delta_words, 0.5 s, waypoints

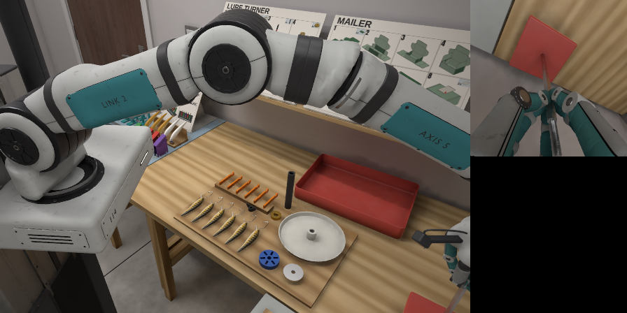R 410 505 353, 15 99 8, 86 -17 48, 5, tips 0 -7 145, 8 -2 149, 7 10 146, -8 9 147, -9 -2 147. Base. Camera 1561, 0 56 83, 100 1 0

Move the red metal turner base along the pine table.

R left 16 up 13 away 13 tipaway 0 open 27t500526479i459512460m478469467r524469466l539511464 B500500500
